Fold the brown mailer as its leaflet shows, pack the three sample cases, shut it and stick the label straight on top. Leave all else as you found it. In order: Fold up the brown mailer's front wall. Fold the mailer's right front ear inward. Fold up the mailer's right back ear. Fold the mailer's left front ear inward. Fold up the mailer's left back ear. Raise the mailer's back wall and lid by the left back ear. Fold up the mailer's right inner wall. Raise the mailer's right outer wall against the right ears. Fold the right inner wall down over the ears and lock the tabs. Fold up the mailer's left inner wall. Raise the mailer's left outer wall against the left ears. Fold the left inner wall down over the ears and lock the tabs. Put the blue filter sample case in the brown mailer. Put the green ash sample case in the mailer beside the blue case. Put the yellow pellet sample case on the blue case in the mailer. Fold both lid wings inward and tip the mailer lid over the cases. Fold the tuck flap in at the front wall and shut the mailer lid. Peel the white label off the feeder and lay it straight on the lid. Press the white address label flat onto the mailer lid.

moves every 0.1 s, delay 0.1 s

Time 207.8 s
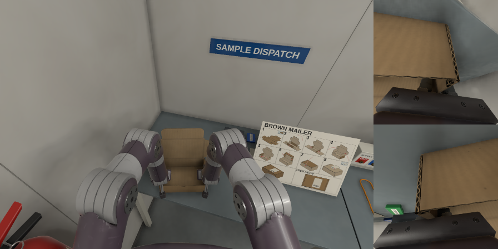C544 R521714379499583556400500498014e527599331 L465712379490582557401490498019e467598331

L500506500
L500508500
L500510500
L500511500
L500512500
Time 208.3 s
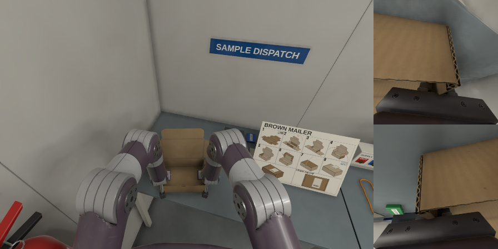C544 R521714380499583556400500498014e527599332 L465713380492582557400492498019e467599331

L500513500
hold
hold
hold
hold
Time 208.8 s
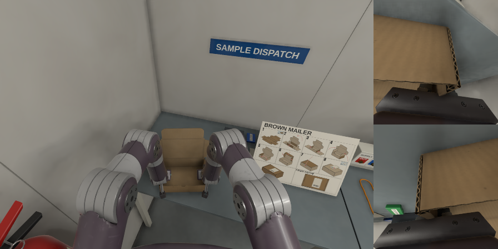C544 R521714380499583556400500498014e527599332 L465713380492583555400492498019e467599332

L500509501
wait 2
L499506501504500502500
L498503501504500503500
L498503501503500503500
L498504501503500503500
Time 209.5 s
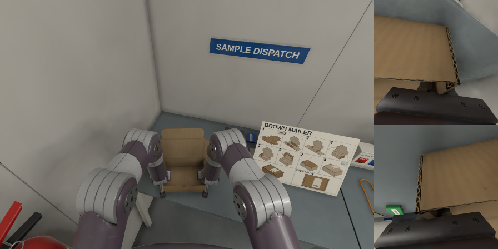C544 R521714379499583556400500498014e527599332 L465713379491583555401490498019e467598331

L498504501503500504500
L497505501503500504500
L498505501503500503500
L498505501503499503500
hold
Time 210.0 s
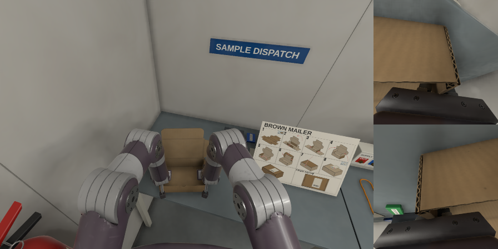C544 R521714380499583556400500498014e526599332 L464713379488582556401486499020e468598331

L498506501
L498508501
L498510501
L498511501
L498512501502499501500
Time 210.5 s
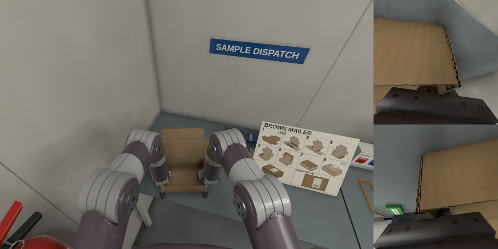C544 R521714380499583556400500498014e526599332 L464713380488582556401486499020e468599332

L499513500502499499500
L500514501502500498500
L500514501502500498500
L500513501503500498500
L500511501
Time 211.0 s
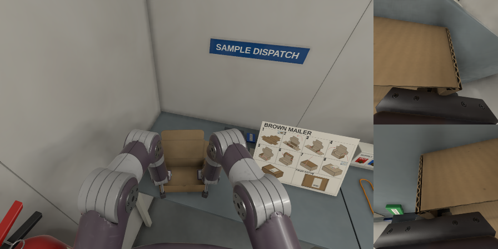C544 R521714380499583556400500498014e526599332 L465714380490583555401490498019e467599332

L499509502
L499509502504501500500
hold
hold
R503503500 L501505502504500498505
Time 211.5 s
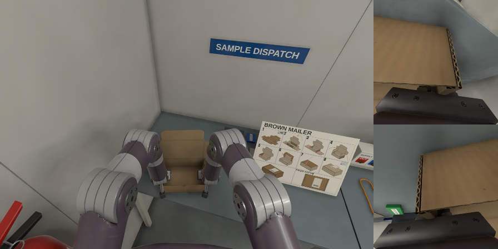C544 R521714380499583556400500498014e527599332 L465714380492583554400491498019e467599332

R504498501503500499513 L502502502504500495500
R503497502 L502498502504501494500
R502495500502499500500 L502492500503501494500
R500479491497499501500 L502476491498500496500
R500460482492499501500 L501458482492501498500
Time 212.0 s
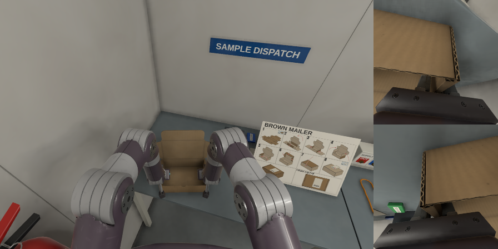C544 R522711378500583556400501498027e527597330 L466711377498584555400500498024e464597329

R502454479488499504500 L498451477487502497500
R506459479486500506500 L494455476484502496500
R517472477486505505500 L484466471483501498500e482462479
R525484475488509503500 L476477468483500501500e482473480
R519494482493507501500e511489498 L482488477489499501500e488487486
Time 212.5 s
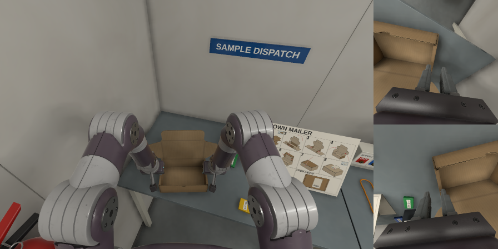C544 R527692367495593537400493502027e533575323 L461689365503594533400503499024e458573320

R508498492 L492496490
hold
hold
hold
R507498493498503500540 L494496491496500501510
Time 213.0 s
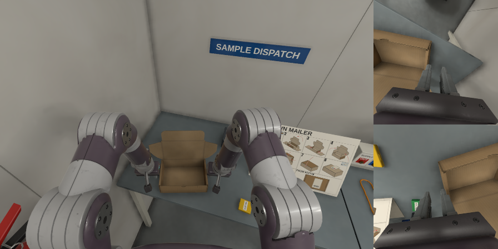C544 R530692364496594534400493507027e536572322 L458688361502596526400502498024e455570316

R520496480495509501540 L482488476490500501500
R531494470492513501533 L472483464485500501500
R536494466491515501500 L469481459483500501500
R536494466491515501500 L474484465485500501500
R536495466490515501500 L486491482491500500500
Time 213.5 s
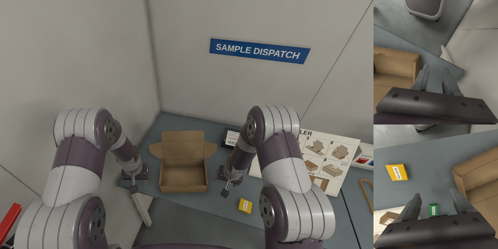C544 R543690352500597523404493527074e543568320 L446681346500600505400500498034e449563312

R532496471491513501500
R522497480494509500500
R514498486497506500500
R511499488497504500500 L500500498
R510499489497504500500
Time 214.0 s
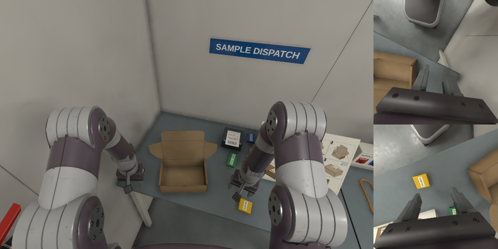C544 R555688342501599512410496544074e552563316 L444680344501600500400501498034e447562310

R510499490498504500500
R510499489498504500500
R511498489497505500500
R519496482495508501500
R527495474493511501500
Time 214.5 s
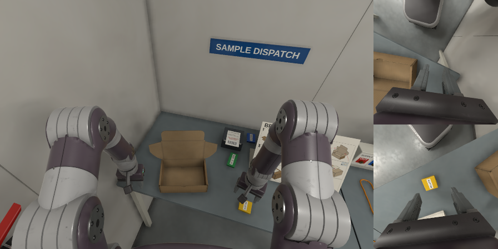C544 R561687336501600507414497552074e557562316 L444680344500600500400500498034e447562311

R521496479494509501500
hold
R501499498
hold
hold
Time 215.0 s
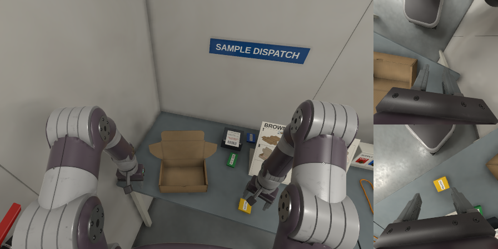C544 R568686330500600500420500560074e563561313 L444680344500600500400500498034e447562311

L500499499
hold
R501499498 L500499498
L499499498
hold
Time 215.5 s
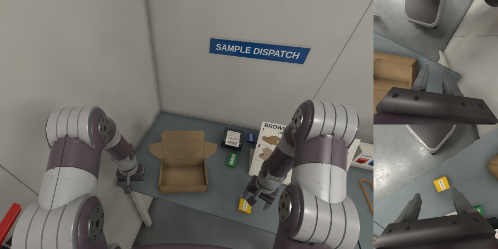C544 R568686330500600500420500560074e563561313 L444680343500600500400500498034e447562310

hold
hold
B502498502
B508493509
B517485521
B526477532
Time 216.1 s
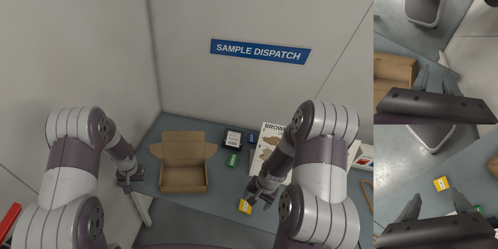C544 R568685330501600501420500560074e564561314 L444680344501600500400501498034e448562312

B535470541
B542465549
B547462555
B550460558
B551459559
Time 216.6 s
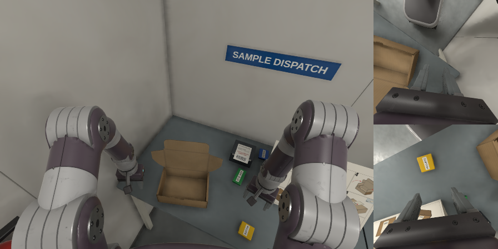C544 R568686330500600501420500560074e563561313 L444680344500600500400500498034e447562311

R499499499 B549460558
B545463554
B539467547
B532473538
B524480528
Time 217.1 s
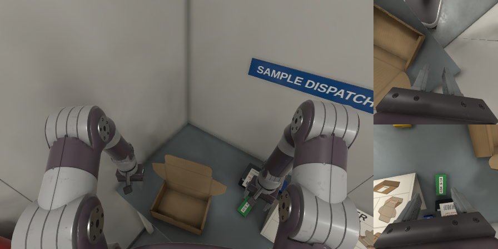C544 R568686329500600500420500560074e562561312 L443680343500600500400500498034e446562309

L498499498 B514488517
hold
hold
R516501512500500500503 B500500500
R535506530
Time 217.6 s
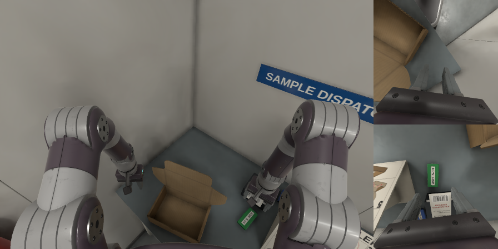C544 R568686329500600500420500560074e562560312 L443680343500600500400500498034e447561310

R545509538
R545509537
R543506531
R543505526
R544504519
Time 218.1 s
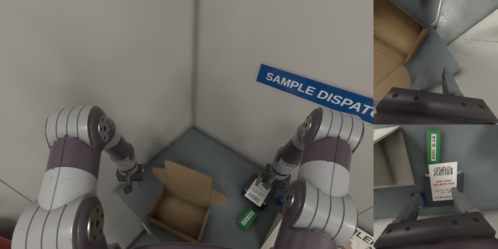C544 R588690346500600499420500560077e575570316 L444680343500600500400500498034e447562310

R545505514
R546505509
R544506505
R534510502
R522515500
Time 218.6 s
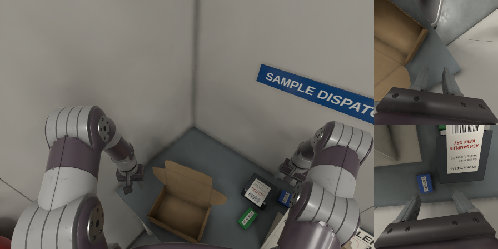C544 R612693353500600500420500560077e587581317 L444680343500600500400500498034e447562310

R512518498
R506517497
R502512498
R500506499
R500502499
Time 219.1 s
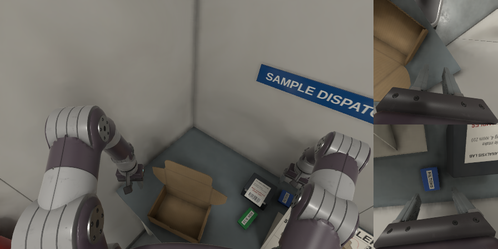C544 R619701353500600500420500560077e592590318 L444680343500600500400500498034e447562310

hold
hold
R499499499
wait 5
R498498499
hold
R499499499
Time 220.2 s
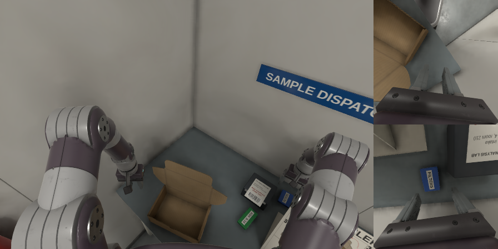C544 R619702353500600500420500560077e592591318 L444680343500600500400500498034e447562310

hold
R500501498500500500496
R501511493500503500500
R501522488500505500500
R501524488501504500500
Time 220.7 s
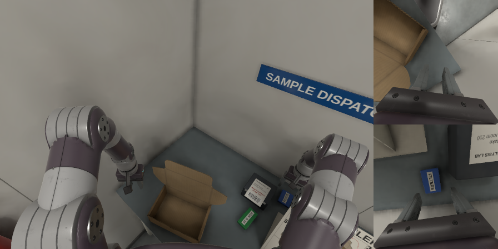C544 R620706351500600500422500562073e593592318 L444680343500600500400500498034e447562310

R500520492501503500500
R499516496
R498514497
R498511499
R499508499
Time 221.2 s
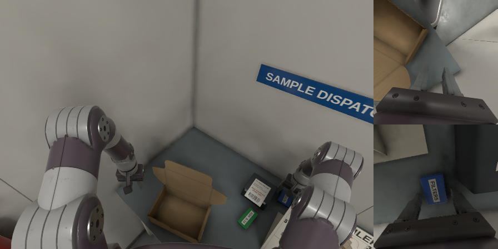C544 R620715349500600500424500565073e595600318 L444680343500600500400500498034e447562310

hold
hold
R499499499500500500496
hold
R499499499500500500496
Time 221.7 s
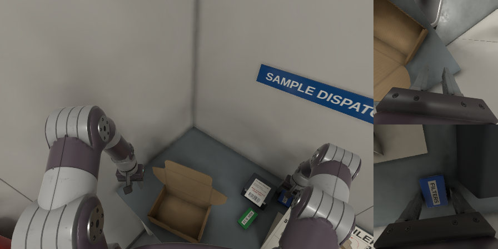C544 R620718348500600500424500565069e596602318 L444680343500600500400500498034e447562310

hold
R499498499500500500496
hold
R499499500500500500496
hold
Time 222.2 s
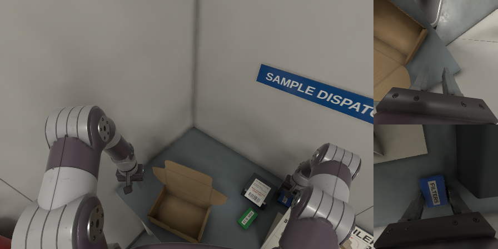C544 R619718348500600500424500565057e596602318 L444680343500600500400500498034e447562310

R500499499500500500496
hold
R499499499500500500496
hold
R499499499500500499496
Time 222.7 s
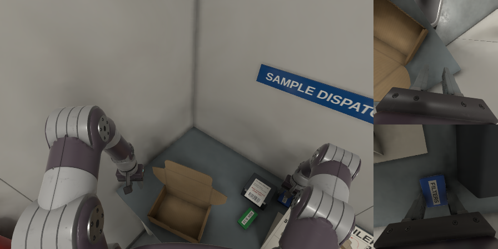C544 R619718349500600500424500565052e596602318 L444680343500600500400500498034e447562310

hold
hold
hold
R500481500
R500463501
R499451502
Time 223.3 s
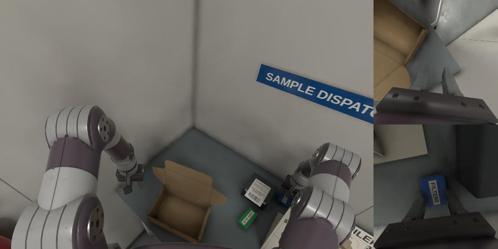C544 R619717348500600500424500565051e595600318 L444680343500600500400500498034e447562310

R495449502
R484455501
R471467500
R457480498
R449488496
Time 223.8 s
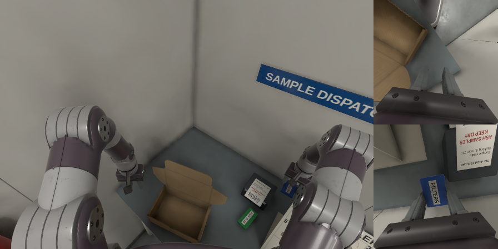C544 R613693350501600500424501565051e588580315 L444680343500600500400500498034e447562310

R448493491
R451494486
R456494481
R460494477
R463494474
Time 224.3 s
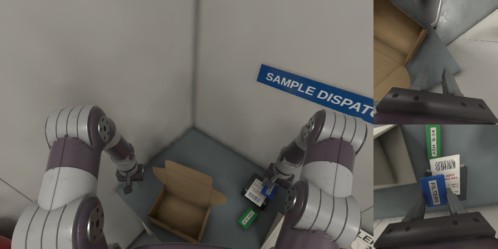C544 R588689344501600500424501565051e574569316 L444680343500600500400500498034e447562310

R464494474
R464494474
R466494475
R478496483
hold
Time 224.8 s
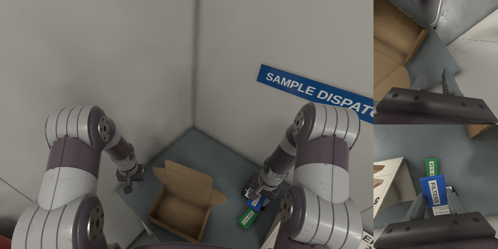C544 R571686333501600500424500565051e563562312 L444680343500600500400500498034e447562310

hold
hold
hold
hold
B495505495
